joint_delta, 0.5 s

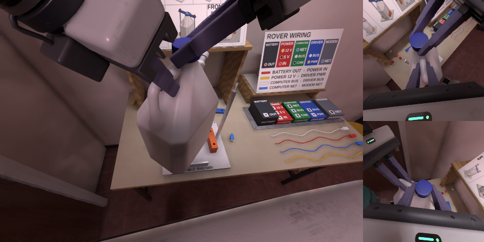R joints 85 49 -41 123 -77 82 15, 398 -70 493, 32 68 -66, 90 -44 -1, 50. L joints 120 28 -75 124 -80 78 57, 352 -28 457, 39 -41 -83, -72 -69 0, 19. Torso joints 370. Base. Head -11 52. Camera 147 -15 612, 61 -12 -79, -20 -98 0

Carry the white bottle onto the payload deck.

R426512528390577518248491 L528390441451431514667481 T502 B500500500
